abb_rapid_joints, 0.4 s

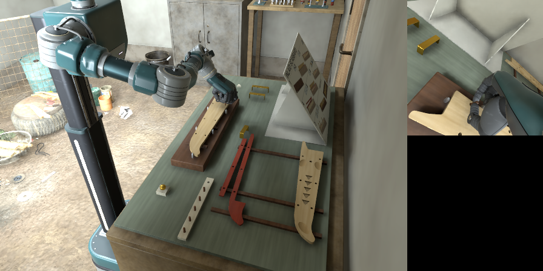R joints 74 -2 -99 96 37 -91 103, 452 197 63, -1 0 -100, 100 -2 -1, 0, tips 18 37 106, 19 54 108, 6 44 65, -10 42 58, -22 41 53. Torso joints 798. Base. Camera 747 -844 700, -29 76 -59, 94 32 -4
MoveAbsJ [73.9,-2.2,-99.3,96.0,37.1,-91.2,103.1], vmax, fine, tool0;
g_MoveTo 0.0;
Set_thumb [17.8,37.0,105.9];
Set_index [19.2,53.8,107.7];
Set_middle [6.3,44.4,64.7];
Set_ring [-10.4,42.4,57.5];
Set_little [-21.6,40.9,52.5];
Set_torso [798.2];
Set_base [0.0,0.0,0.0];

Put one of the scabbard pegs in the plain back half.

MoveAbsJ [70.5,-1.9,-97.1,95.3,33.7,-92.4,100.8], vmax, fine, tool0;
Set_thumb [17.7,39.1,105.0];
Set_index [18.9,50.3,105.7];
Set_middle [6.3,44.5,64.8];
Set_ring [-10.6,42.7,57.5];
Set_little [-21.0,40.5,52.8];
